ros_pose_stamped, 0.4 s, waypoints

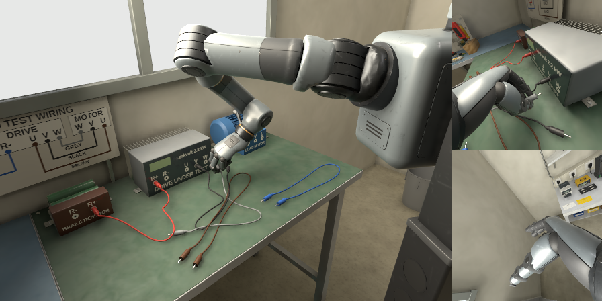R 451 -306 566, 76 52 -39, 42 -85 -32, 96, tips 17 -13 122, 29 106 123, 6 107 125, -18 107 121. L 394 437 60, 30 18 -94, 54 -84 1, 6, tips 16 -36 123, 25 -59 125, 6 -59 124, -14 -43 56. Base. Camera -474 517 566, 88 -11 -46, -14 -99 -3
right_pose: {position: {x: 0.4509, y: -0.3056, z: 0.5656}, orientation: {x: -0.827, y: -0.105, z: -0.491, w: 0.253}}
right_gripper: {position: 0.0960}
right_thumb: {thumb_x: 0.0168, thumb_y: -0.0127, thumb_z: 0.1219}
right_index: {index_x: 0.0291, index_y: 0.1060, index_z: 0.1235}
right_middle: {middle_x: 0.0056, middle_y: 0.1070, middle_z: 0.1246}
right_ring: {ring_x: -0.0180, ring_y: 0.1068, ring_z: 0.1211}
left_pose: {position: {x: 0.3938, y: 0.4369, z: 0.0605}, orientation: {x: -0.944, y: -0.278, z: -0.174, w: 0.046}}
left_gripper: {position: 0.0062}
left_thumb: {thumb_x: 0.0162, thumb_y: -0.0361, thumb_z: 0.1235}
left_index: {index_x: 0.0246, index_y: -0.0590, index_z: 0.1250}
left_middle: {middle_x: 0.0056, middle_y: -0.0586, middle_z: 0.1243}
left_ring: {ring_x: -0.0135, ring_y: -0.0427, ring_z: 0.0562}
base: {forward: 0.0000, left: 0.0000, turn_left: 0.000}

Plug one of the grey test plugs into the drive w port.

right_pose: {position: {x: 0.4504, y: -0.3056, z: 0.5657}, orientation: {x: -0.827, y: -0.105, z: -0.491, w: 0.253}}
left_pose: {position: {x: 0.3950, y: 0.4371, z: 0.0603}, orientation: {x: -0.943, y: -0.276, z: -0.178, w: 0.045}}
left_gripper: {position: 0.0000}
left_thumb: {thumb_x: 0.0183, thumb_y: -0.0477, thumb_z: 0.1200}
left_index: {index_x: 0.0236, index_y: -0.0512, index_z: 0.1225}
left_middle: {middle_x: 0.0056, middle_y: -0.0539, middle_z: 0.1225}
left_ring: {ring_x: -0.0133, ring_y: -0.0419, ring_z: 0.0567}
